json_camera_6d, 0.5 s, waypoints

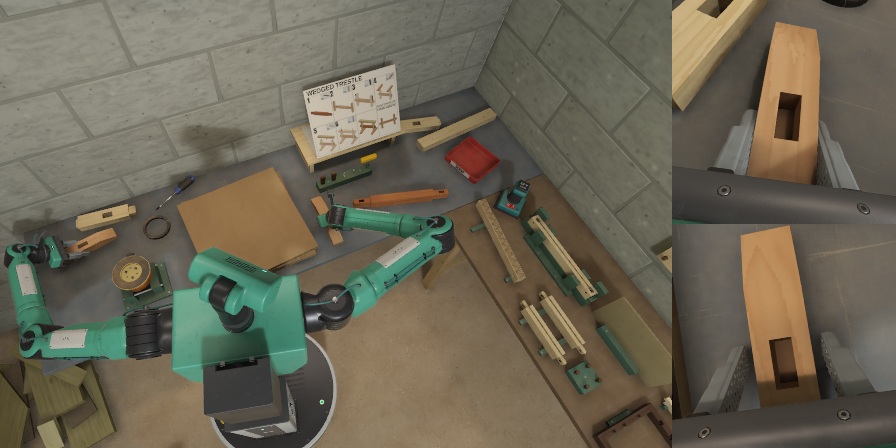R -39 -25 1716, -25 0 97, 91 -35 23, 62. L -959 91 1603, 61 -10 79, 58 73 -36, 44. Base. Camera 1527, 5 -47 -88
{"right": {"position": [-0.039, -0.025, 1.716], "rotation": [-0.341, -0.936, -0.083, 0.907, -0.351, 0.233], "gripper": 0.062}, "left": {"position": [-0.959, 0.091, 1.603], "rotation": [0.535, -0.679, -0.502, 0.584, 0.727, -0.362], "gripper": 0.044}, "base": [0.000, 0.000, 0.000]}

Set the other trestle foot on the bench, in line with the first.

{"right": {"position": [0.008, -0.071, 1.671], "rotation": [-0.031, -0.993, -0.115, 0.997, -0.040, 0.070], "gripper": 0.062}, "left": {"position": [-0.925, 0.024, 1.505], "rotation": [0.535, -0.678, -0.504, 0.583, 0.728, -0.361], "gripper": 0.034}, "base": [0.000, 0.000, 0.000]}
